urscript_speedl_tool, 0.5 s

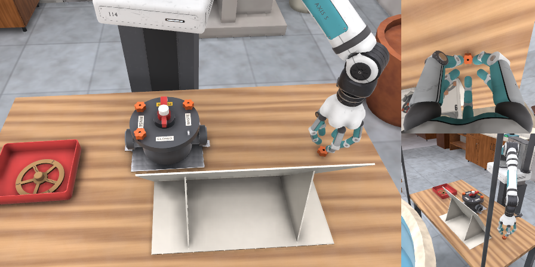R 351 658 544, 0 100 0, 40 0 -92, 40, tips 0 -28 146, 27 -8 147, 17 23 147, -16 23 147, -26 -8 147. Camera 724, 1 76 65, 100 -1 0

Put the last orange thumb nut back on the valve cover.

speedl(in_tool([0.000, -0.002, 0.032, 0.00, 0.00, 0.00]), a=5)
rq_move(194)
set_thumb([0.000, 0.000, 0.000])
set_index([-0.002, 0.000, 0.000])
set_middle([-0.002, -0.002, 0.000])
set_ring([0.000, 0.000, 0.000])
set_little([0.000, 0.000, 0.000])
